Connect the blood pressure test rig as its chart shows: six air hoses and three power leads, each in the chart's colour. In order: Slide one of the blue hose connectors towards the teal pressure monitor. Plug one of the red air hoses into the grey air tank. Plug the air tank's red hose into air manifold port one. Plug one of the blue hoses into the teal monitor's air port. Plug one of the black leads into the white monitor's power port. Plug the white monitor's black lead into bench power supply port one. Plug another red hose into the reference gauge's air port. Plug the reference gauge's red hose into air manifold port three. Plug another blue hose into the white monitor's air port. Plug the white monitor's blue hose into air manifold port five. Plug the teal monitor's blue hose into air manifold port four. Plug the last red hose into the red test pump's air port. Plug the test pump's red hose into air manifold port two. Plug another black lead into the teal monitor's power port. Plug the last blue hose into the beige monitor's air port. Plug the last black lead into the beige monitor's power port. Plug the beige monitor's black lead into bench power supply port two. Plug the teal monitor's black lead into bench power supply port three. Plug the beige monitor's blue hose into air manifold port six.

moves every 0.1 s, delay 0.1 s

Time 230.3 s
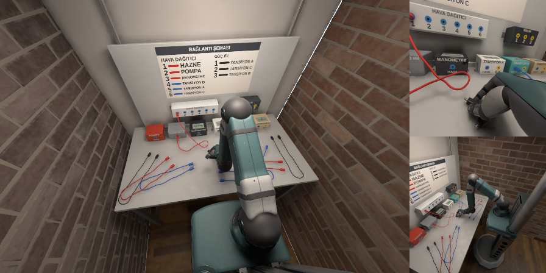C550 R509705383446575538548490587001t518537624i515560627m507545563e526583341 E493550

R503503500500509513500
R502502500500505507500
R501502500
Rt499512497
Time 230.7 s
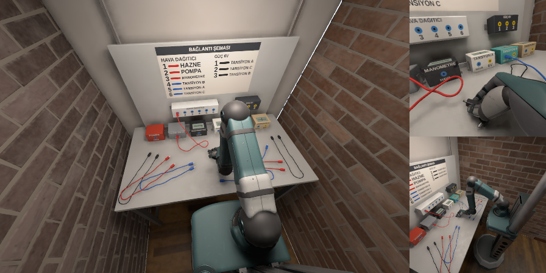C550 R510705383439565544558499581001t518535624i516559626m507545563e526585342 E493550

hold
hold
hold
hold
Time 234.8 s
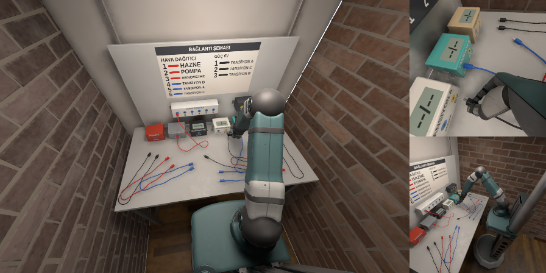C550 R543695414446566551578563502001t518536625i516558626m507545563e544571335 E493550

R499504507500499500500t499523491i504476490
Rt499516495i503483494m500501499
Rt498513496i502486495
hold
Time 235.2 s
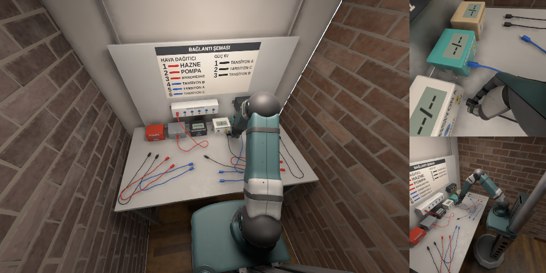C550 R543697417445567551578563502001t516535625i517559626m507545562e544573336 E493550

hold
R500500502
R499501504
R498501505
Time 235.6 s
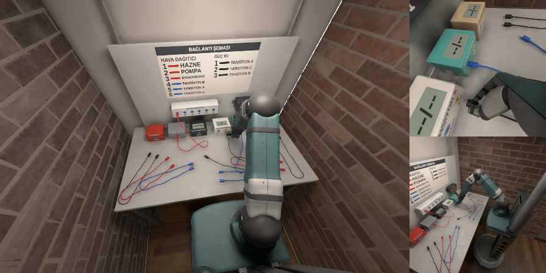C550 R543697417445566551578563502002t515535625i516558626m507546562e544573336 E493550

R498501506
R499500506
R499500505
R500499504
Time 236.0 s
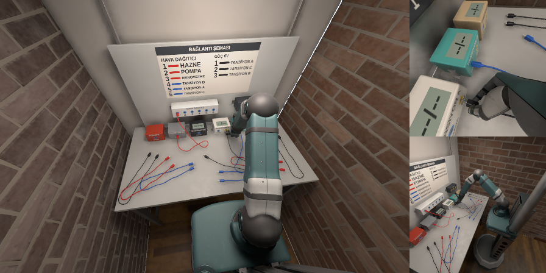C550 R542697420445566551578563502002t515535625i516558626m507546562e543575337 E493550

R500499503
R500500503500499500500
R500501503499498499500
R500500503496497499500
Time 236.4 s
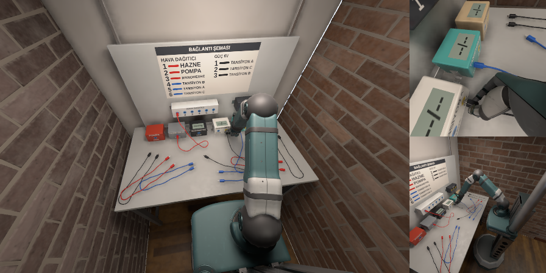C550 R542697421445567550578562503002t515535625i516558626m507546562e543575338 E493550

R501497504495497499500
R500496504499500500500t503516495i503483494m500500501
R499497504504503501500t503519493i503481492
R498498503504503501500t504521492i503478491
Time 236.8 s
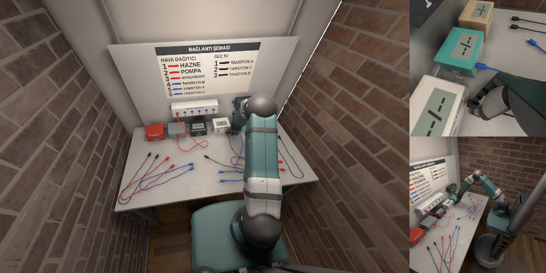C550 R542697422444569547578562502002t514536625i516559626m507546562e543576338 E493550

R498499503t505523491i504476490
Rt505525490i505473488
Rt505525489i505472487
hold
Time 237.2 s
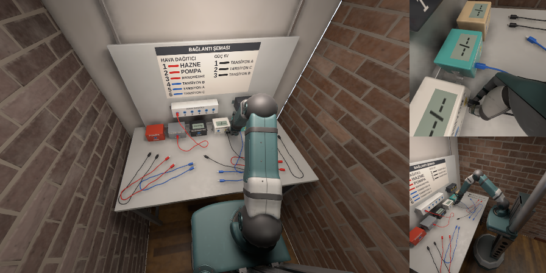C550 R542697422445567549578563502001t514536624i516559626m507546563e543575338 E493550

Rt506529487i506468484
R498498505501498499500t507537480i507460476
R497498507501497499500t507538479i508459475
R496498509500497499500t508538479
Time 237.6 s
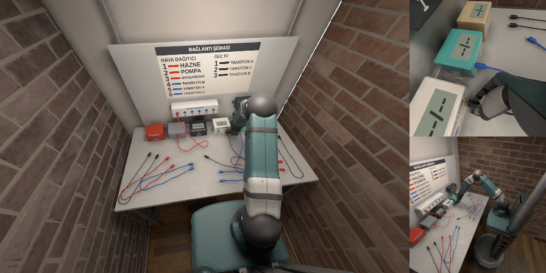C550 R542697422444568548578562503000t514537624i516559626m507546563e543576338 E493550

R495498510i509459476
R495497510i509459476
R494497511502500500500t509536480
R495498509t506537479i509458475
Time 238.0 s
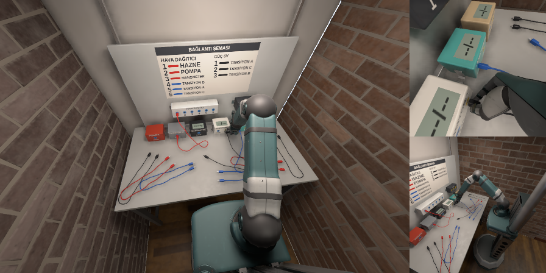C550 R541696424444568547578562504000t514539623i515561626m507546563e543577339 E493550

R496497509
R495498509
hold
R498500505
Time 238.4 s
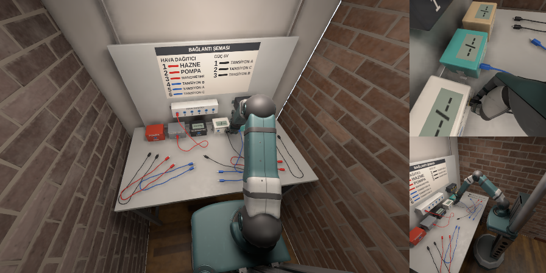C550 R540696425444568547578562503000t511541623i515562627m507546563e542577339 E493550

R501501502
R502501500
R502501499
R502501499
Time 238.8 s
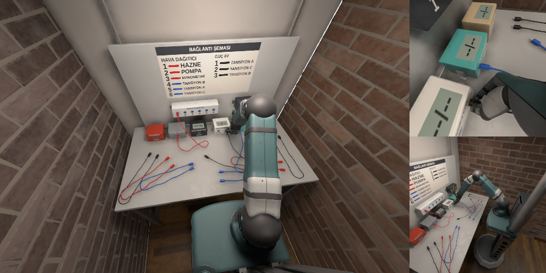C550 R542696424444568548579562504000t512540623i516561627m507546563e543576338 E493550

hold
hold
Rt504519492i504476491
Rt500501500i499500500
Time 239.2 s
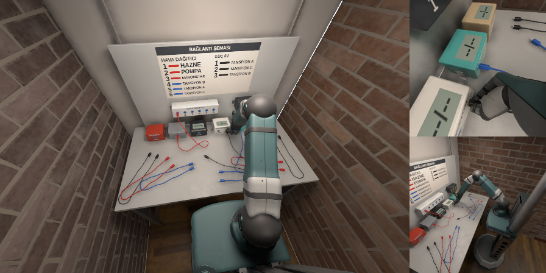C550 R542697424444568548579562504000t512540623i517561627m507546563e543576338 E493550

Rt500498500i499502500
Rt499496500i497504500
Rt501490500i499509499m500500502
Rt503475500i499519498m500498507
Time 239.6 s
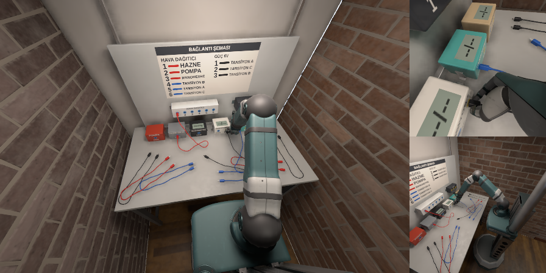C550 R542697424444568548579562504006t512534623i516566627m507546563e543576338 E493550

R499500499t503472500i499520498m500499504
Rt502481500i500514499m500499508
Rt501492500i500505500
hold
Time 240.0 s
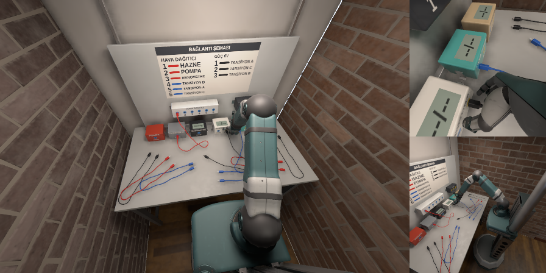C550 R542697424444568548579562505040t515509624i515585625m507544572e543576338 E493550

Rm500500502
hold
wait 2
R503495497
R508488490500501500500
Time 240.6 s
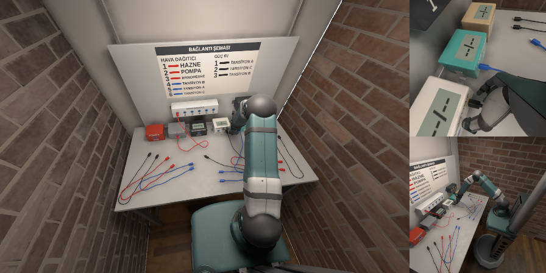C550 R542696423444568548579561504040t515509624i515584625m507544574e544576338 E493550

R509478481500500499500
R505467473501498498500
R497460469502493497500
R486457467503488495500
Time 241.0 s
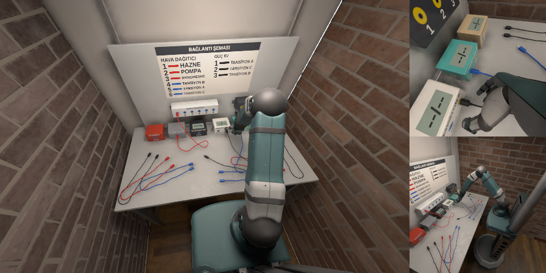C550 R544683413444569547580559509040t515509624i515584625m507544574e544563328 E493550

R478460465503483493500
R472465462502479492500
R469474458501476491500
R468485454501475490500
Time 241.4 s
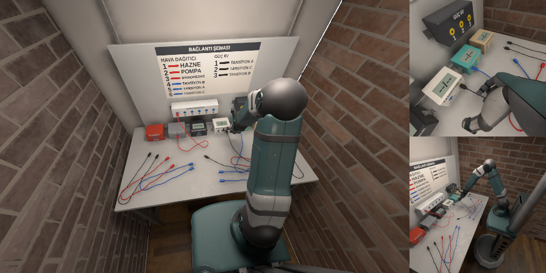C550 R534669396441574533581549534040t515509624i515584625m507544574e540549310 E493550

R468497451500474490500
R470508450499474490500
R473521454500475490500
R476534460503477491500
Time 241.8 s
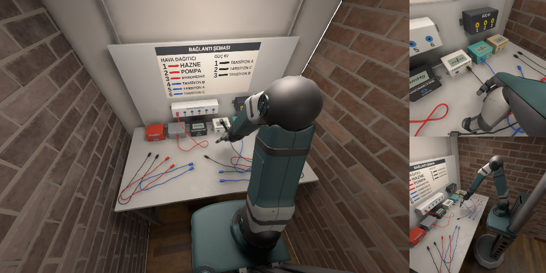C550 R523672375445582513569537562040t515509624i515584625m507544574e536544302 E493550

R481541471506481493500
R487544483509488496500
R492538492509494498500
R496528496508497500500
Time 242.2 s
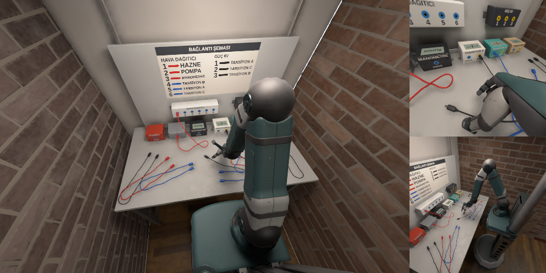C550 R517689366449585511557524578040t515509624i515584625m507544574e532553317 E493550

R498516499505499500500
hold
R500501500
hold
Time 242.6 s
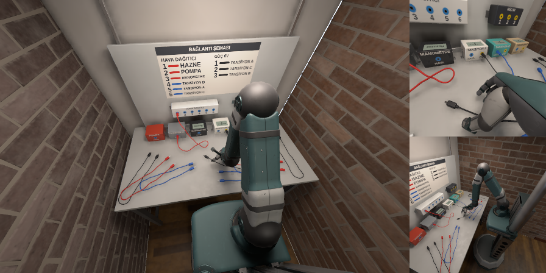C550 R517693366449585514556521580040t515509624i515584625m507544574e532557322 E493550

hold
R495501503503498500500t500505500i500495500
R489503505506494499500
R482507508508491497500t500505500i500495500
R478510511510489497500t500504500i500495500
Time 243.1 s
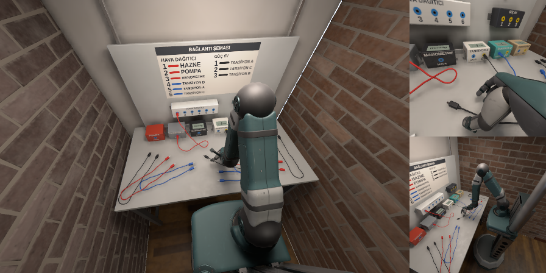C550 R514694367449584516552515584034t515513624i515580625m507544574e529561325 E493550

R478513510510490497500t500503500i500495500
R480515508509491498500t500504500i500495500
R486515505506494499500i500495500
R492514503503497499500t500504500i500495500
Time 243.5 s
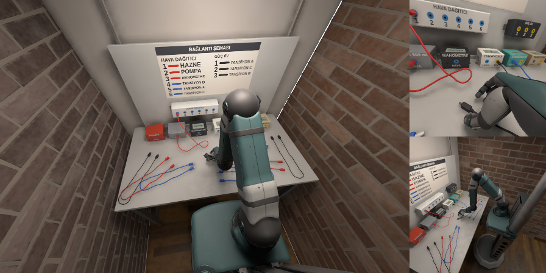C550 R505700371450584520540502592027t515517624i515575625m507544574e523570332 E493550

R497511501t500504500i500495500
R499508500501500500500t500504500i500495500
R500504500t500504500i500495500
R500502500500500500500t500504500i500495500
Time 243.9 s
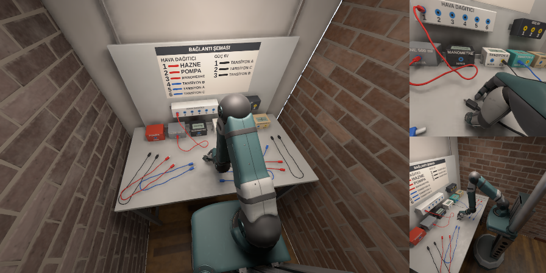C550 R504704372450584521538500593020t515521624i515569626m507544574e522574335 E493550

Ri500494500
Rt499504500i500494500
Rt499504500i500494500
Rt500504500i501494500
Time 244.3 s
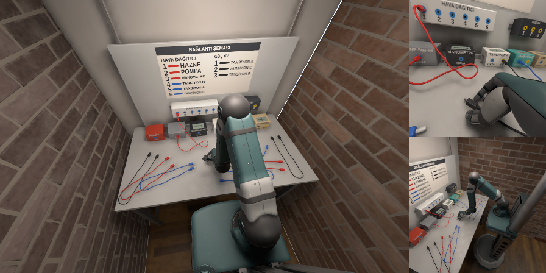C550 R504704372450584521538500593014t516524624i515563626m507544574e522574335 E493550

Rt500505500i501493500
Ri501493500
Rt499505500i500493500
Rt499505500i501494499
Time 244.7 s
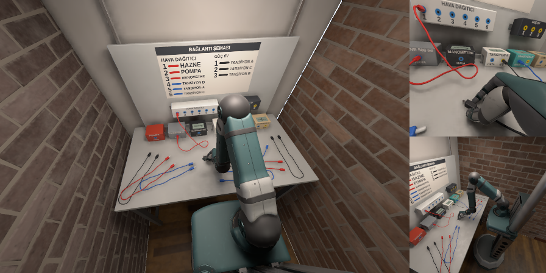C550 R504705372450584521538500593007t516528624i516556626m507544574e522574335 E493550

Rt499504499i501494498
Rt500512496i502488495m500500498
Rt501520493i503482492m500500497
Rt501523492i503482491m500500497
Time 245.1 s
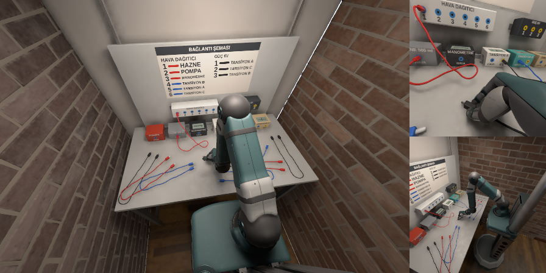C550 R504705372450584521538500593005t516528625i517551625m507544573e522574335 E493550

R501499500t502525491i504481490m500500497
R501494501t502527491i502479489m500500497
R501486503499500500500t503522493i502479490m500500497
R502477506498501500500t504514496i503486494m500500497
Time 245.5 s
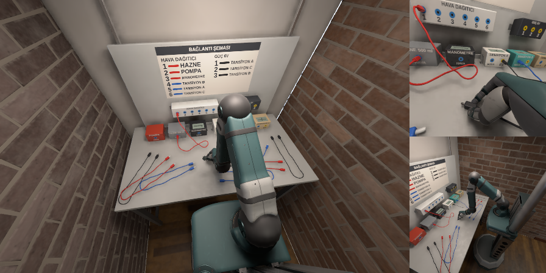C550 R504703372450584521538500592003t514530624i516553626m507544569e523571333 E493550

R505469509498503500500t504510498i502489496m500500497
R511462512497505501500m500500497
R517457513497507501500m500500497
R522454513497508502500t502511497
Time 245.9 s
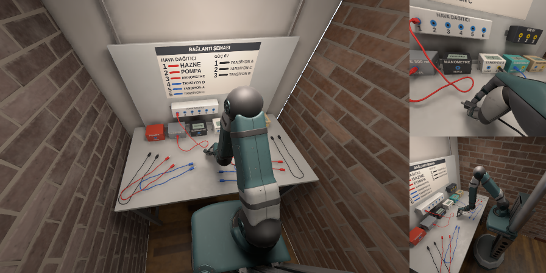C550 R508689377450584520543504590004t516530624i517554626m507544565e528557320 E493550

R527454514497510502500
R532455513497511502500t502514496i502486494m500501499
R535456511497512503500t502512497i501487495
R537457508497513503500t502515495i501484493
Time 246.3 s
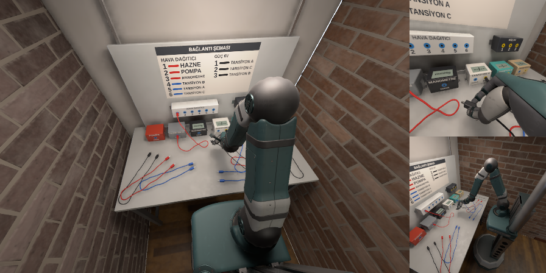C550 R519669382450583524556509583004t516530624i518554626m507544563e536545303 E493550

R539458505498513503500t503517494i502482492
R540459503499513503500t503520493i504480491
R541459501499513503500t503522492i504478490
R542460497498514503500t503524491i505476488
